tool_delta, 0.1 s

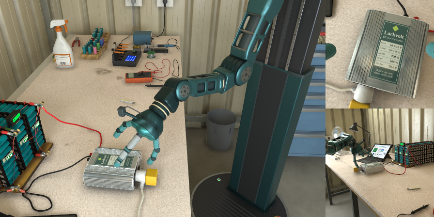R -101 584 678, -54 84 -7, 30 27 92, 137, tips 0 -74 153, 68 39 153, -68 39 153. Camera 687, 0 53 85, 100 0 0

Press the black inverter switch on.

R495502512500500500486t500506499i492495499m508495499
